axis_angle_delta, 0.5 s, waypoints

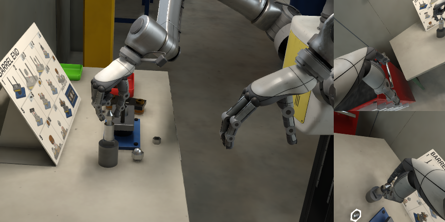R 670 118 150, 0 -1 -100, 90 43 0, 14, tips 15 30 134, 16 72 136, 7 47 81, -11 43 72. L 417 531 319, 0 0 -100, -100 0 0, 104, tips 9 10 133, 25 -112 135, 7 -113 135, -11 -113 131. Base. Camera 725 1292 750, -16 -88 -44, -99 13 8

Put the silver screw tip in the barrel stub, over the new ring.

right position: 0.0 0.0 -0.2; rotation: 0.47 0.83 -0.30 0.4; gripper: 0.7; thumb: 0.0 0.4 0.0; index: 0.1 -0.9 -0.1; middle: 0.0 0.0 -0.1; ring: 0.0 0.0 0.0
left position: 0.0 0.0 0.0
base: 0.0 0.0 0.0
